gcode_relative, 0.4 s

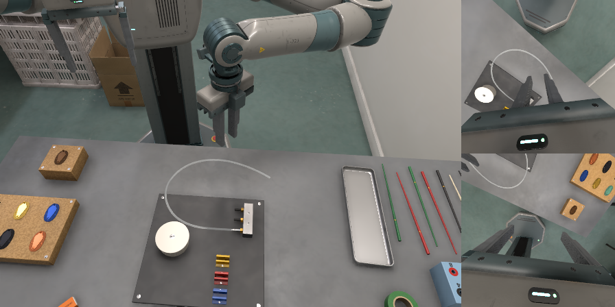R 355 -131 282, 0 0 -100, 0 -100 0, 128. L 520 133 139, 0 1 -100, -52 85 1, 32. Camera 1033 23 709, -62 15 -77, 22 98 1

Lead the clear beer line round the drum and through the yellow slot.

T2 G91 G1 X-16.2 Y-56.1 Z-31.0 A0.3 B0.1 C-39.7 S31.9
